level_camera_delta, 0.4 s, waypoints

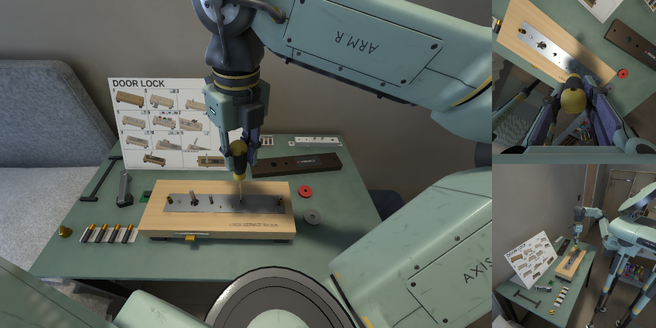R -13 277 266, 0 100 0, 82 0 57, 31. Base. Head 22 48. Camera 537, 0 74 67, 100 0 0

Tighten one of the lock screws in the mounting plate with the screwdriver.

R500500501500607499470 B500500500 E499500
